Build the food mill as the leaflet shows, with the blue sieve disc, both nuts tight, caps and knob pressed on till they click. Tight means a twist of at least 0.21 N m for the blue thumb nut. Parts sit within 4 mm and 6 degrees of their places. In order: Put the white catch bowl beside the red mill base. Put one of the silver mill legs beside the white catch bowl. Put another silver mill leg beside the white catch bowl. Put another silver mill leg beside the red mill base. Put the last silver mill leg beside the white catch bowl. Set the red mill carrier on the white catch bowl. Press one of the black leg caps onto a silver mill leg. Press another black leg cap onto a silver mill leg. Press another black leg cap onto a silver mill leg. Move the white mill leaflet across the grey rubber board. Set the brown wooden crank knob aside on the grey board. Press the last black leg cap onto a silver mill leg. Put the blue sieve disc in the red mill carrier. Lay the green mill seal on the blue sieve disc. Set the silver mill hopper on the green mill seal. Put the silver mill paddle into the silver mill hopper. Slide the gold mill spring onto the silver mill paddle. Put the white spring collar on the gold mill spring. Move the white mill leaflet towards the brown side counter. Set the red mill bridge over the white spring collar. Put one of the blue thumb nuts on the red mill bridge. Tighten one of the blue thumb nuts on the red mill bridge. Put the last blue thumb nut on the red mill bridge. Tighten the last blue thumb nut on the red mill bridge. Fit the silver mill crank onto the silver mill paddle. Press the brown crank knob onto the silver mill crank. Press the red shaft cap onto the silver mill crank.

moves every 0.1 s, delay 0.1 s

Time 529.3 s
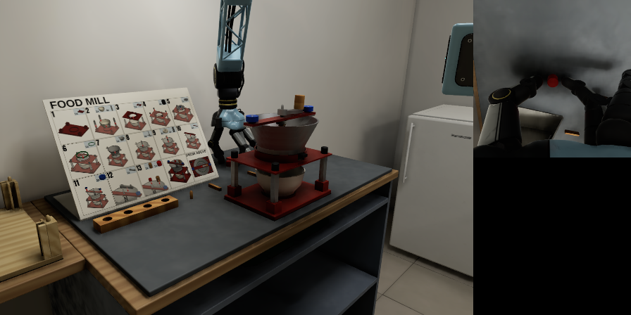C517 R494591537501600499587499451034t500470676i530625657m500527678r470623658e516438461

Rt500505500m500496500
Rt500504500m500496500
Rt500504500m500495500
Rt500504500
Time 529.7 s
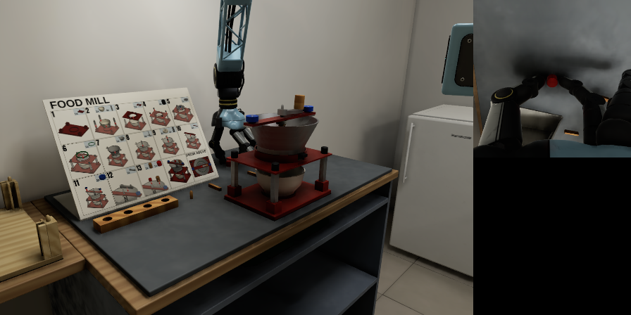C517 R494591537502600499587498451024t500475676i530625657m500522678r470625657e515438461

Rt500504500m500496500
Rt500499500m500499500
Rt500503499i500498502m500494498r500498502
Rt500506498i500493506m500489496r500493506
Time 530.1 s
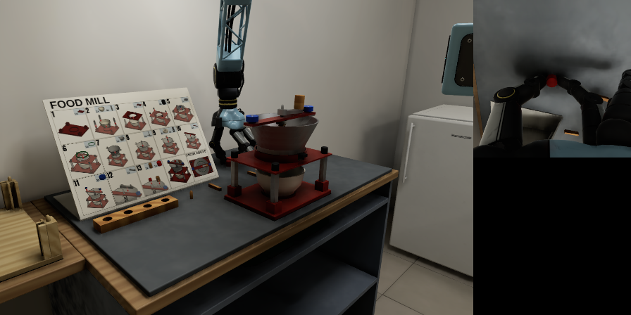C517 R494591537502600499587498451020t500477676i530625657m500520678r470625657e515438461

Rt500509496m500485494
Rt500509497i500492506m500487495r500492506
R500499500t500510497i500492506m500487495r500492506
R500496500t500509497i500492506r500492506
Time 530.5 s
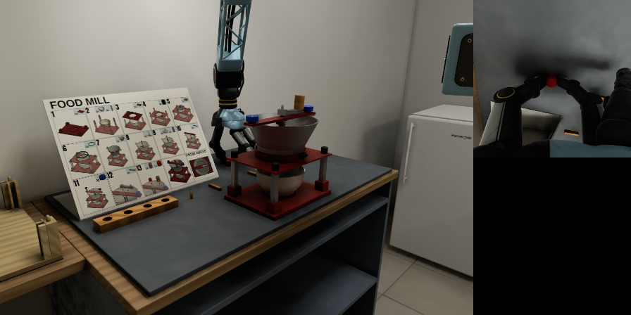C517 R494591537502600499587498451017t500478675i530616664m500518677r470617663e515438461

R500491499i500492505r500492505
R500481499i500492505m500486495r500492505
R500472500i500492505r500492505
R500461501i500492505r500492505
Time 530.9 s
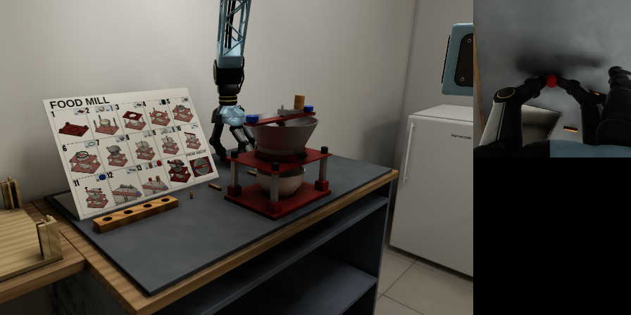C517 R494585537501600499587498451016t500478675i530607670m500518678r470607670e516432459

R501453500i500492504r500492505
R500448500
R500448499
R501449498i500496501r500499500
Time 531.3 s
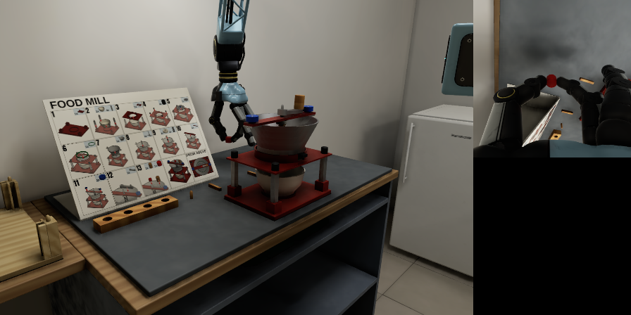C517 R494565537501600500587499451016t500478675i530598675m500518678r470599675e519417453

R503449494
R506451487500499500500
R510454480500498500500r500498501
R514461471499498499500
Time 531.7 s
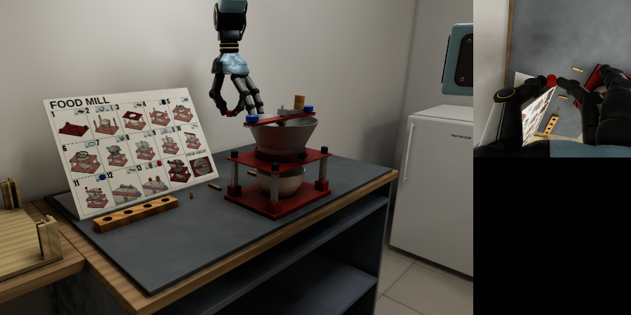C517 R496543533501600500587500451016t500478675i530594676m500518678r470598675e524400444

R518467465499498499500
R520475460500497499500
R521480457500496499500
R522483456499497499500
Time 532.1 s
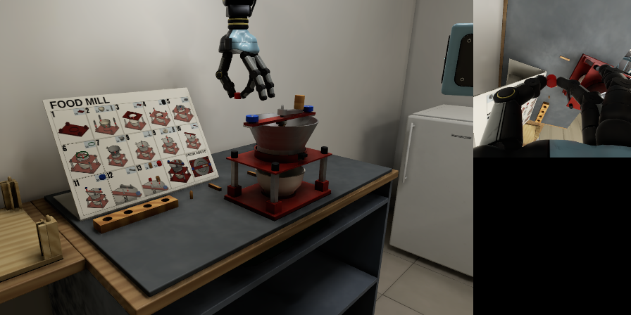C517 R505530517501600500589500455016t500478675i530594676m500518678r470596676e532384431

R522484456499497499500
R522484456499497499500
R522484455499497499500
R522484455499497499500
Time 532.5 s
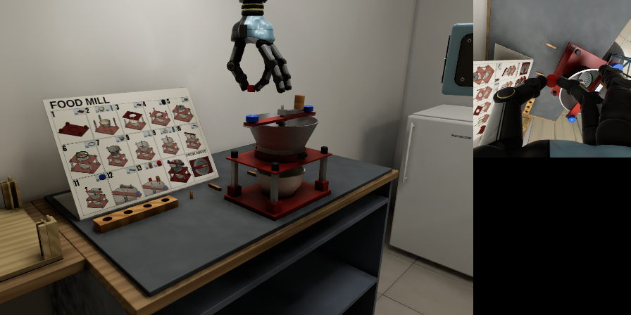C517 R513524501501600500591499459016t500478675i530594676m500518678r470596676e540374422

R522485455499496499500
R522488455500496499500
R521494456500497500500
R519505461499497499500
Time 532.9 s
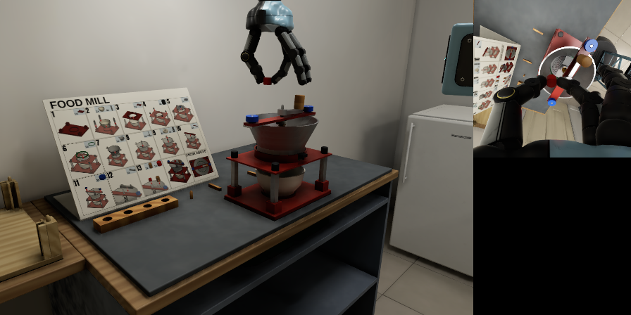C517 R523517482501600500593499464016t500478675i530594676m500518678r470596676e553362410

R515516471499498499500
R508521483
R503519493
R501511499
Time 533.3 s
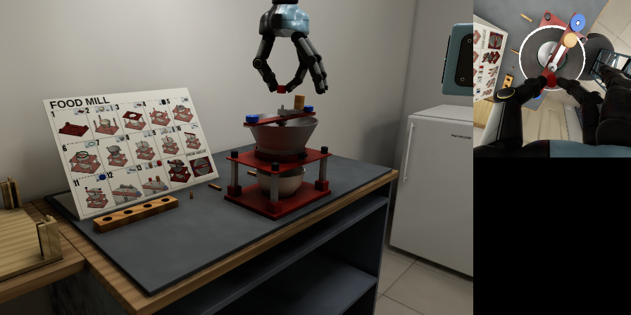C517 R530523468501600500594499466016t500478675i530594676m500518678r470596676e555360407

R500505500
hold
hold
hold
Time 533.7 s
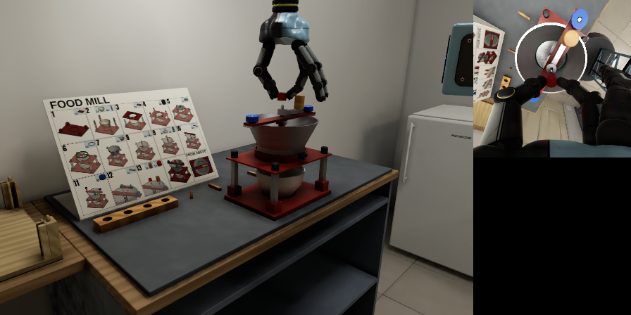C517 R530525468501600500594499466016t500478675i530594676m500518678r470596676e554361408

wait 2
R501500501
R501501503
R502502505
R502502506
R502502505
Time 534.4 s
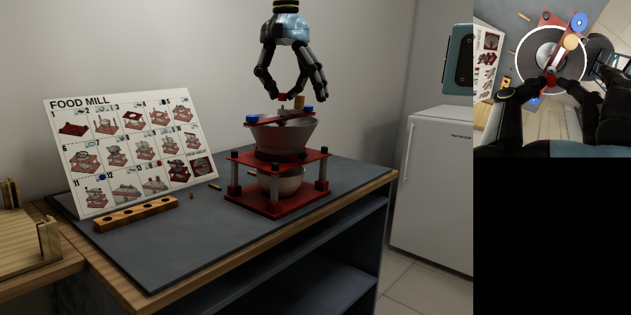C517 R531526470501600500594499466016t500478675i530594676m500518678r470596676e554361409

R502501505
R501502504
R500503502
R500504500
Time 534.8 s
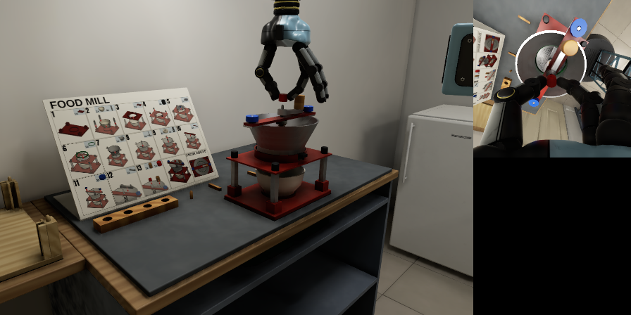C517 R531527472501600500594499466016t500478675i530594676m500518678r470596676e553362411

R500505500
R500505500
R500505500
R500505500
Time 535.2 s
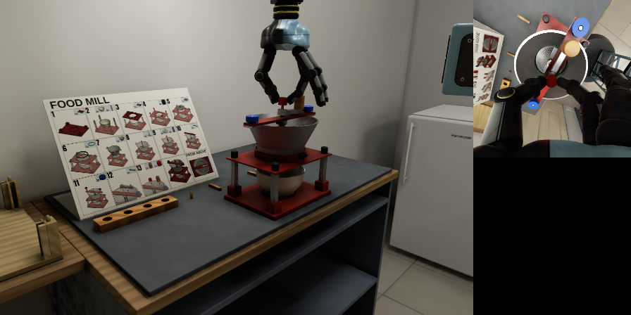C517 R531529471501600500594499466016t500478675i530594676m500518678r470596676e552363412

R501505500
R500505500
R500506500
R500506500
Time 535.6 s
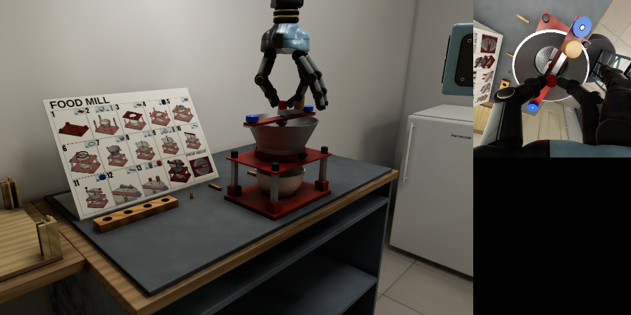C517 R531532471501600500594499466016t500478675i530594676m500518677r470596676e550364414

R500500500
hold
hold
hold
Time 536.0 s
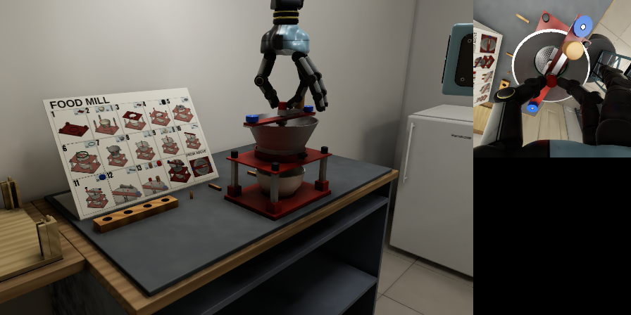C517 R531532471501600500594499466016t500478675i530594676m500518678r470596676e550364414

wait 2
Rm500487495
Rt500504499m500494498
Rt500499500m500499500
Rm500501500
Rt500499500
Rm500501500
Rt500499500i500502499m500502500r500502499
Rt500494500i500506498m500507500r500505497
Rt500489500i500517491m500510500r500516491
Rt500487500i500520489m500512500r500520488
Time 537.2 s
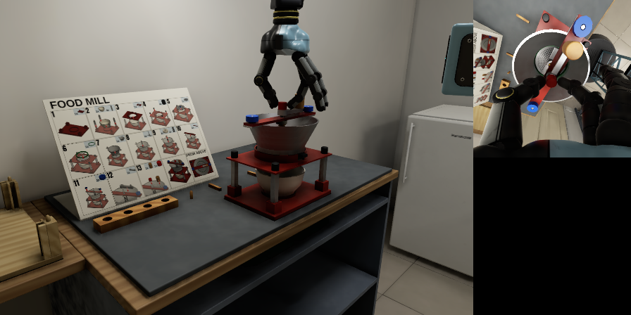C517 R531532471501600500594499466023t500475676i530596675m500522678r470597675e550364414

Rt500487500i500519488m500512500r500518488
Rt500488500i500514490m500512500r500513490
Rt500488500i500509493m500512500r500509493
Rt500491500m500510500r500506495
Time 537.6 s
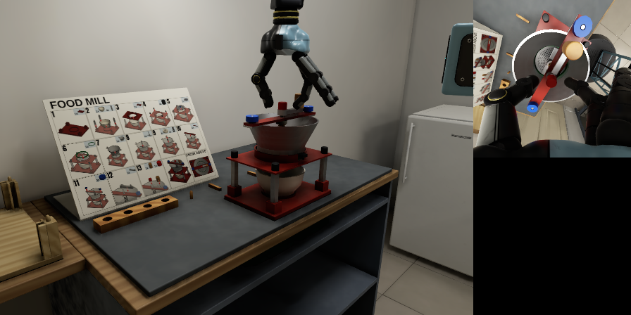C517 R531532471501600500594499466055t500459676i530621661m500538678r470620661e550364414

Ri500503497
Rm500503500
Rt500499500i500503497r500501499
R501493500i500504496
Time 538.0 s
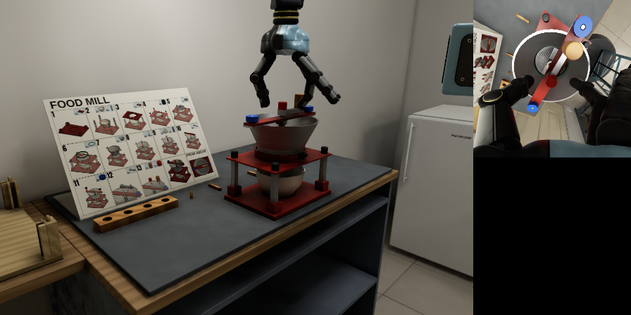C517 R531532471501600500594499466069t500453676i530622660m500545678r470624658e550364414

R501481500
R503468497
R505459494
R508459491
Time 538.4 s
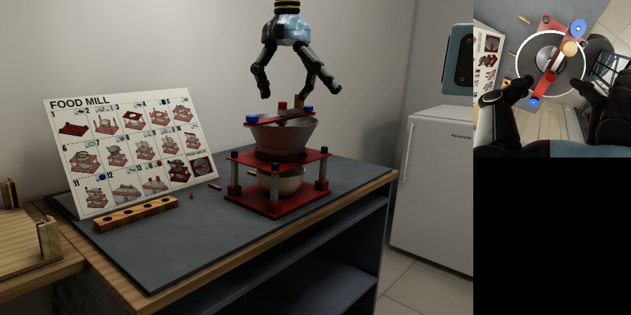C517 R532522471501600500594499466069t500452676i530622660m500545678r470624657e559358406

R510463490
R509470491
R507477493
R504486495
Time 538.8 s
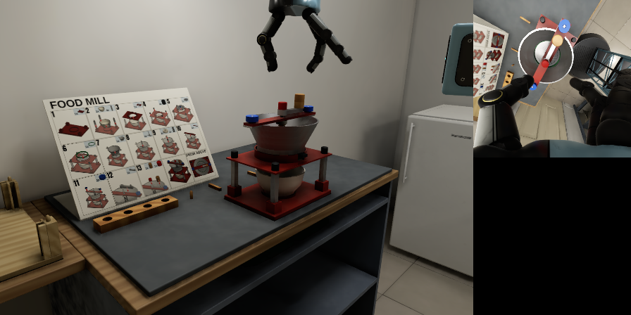C517 R536507467501600500594499466069t500452676i530622660m500545678r470624657e575351400

R501494498
hold
hold
hold
